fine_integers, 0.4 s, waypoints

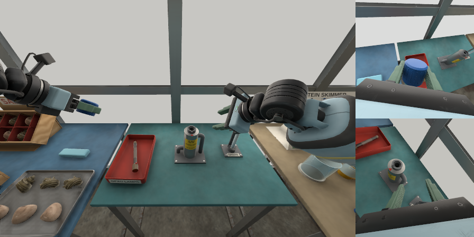R 571 -143 240, 63 34 -70, 77 -39 50, 56. L 540 302 301, 64 -27 -72, -39 -92 0, 49. Base. Head 2 36. Camera 209 2 504, 81 2 -59, 3 -100 0
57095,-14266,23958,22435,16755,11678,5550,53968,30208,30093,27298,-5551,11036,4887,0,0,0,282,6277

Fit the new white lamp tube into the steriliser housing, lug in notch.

58304,-23819,22633,27947,10105,12696,5550,53958,30206,30124,27305,-5548,11035,3905,0,4,0,289,6277
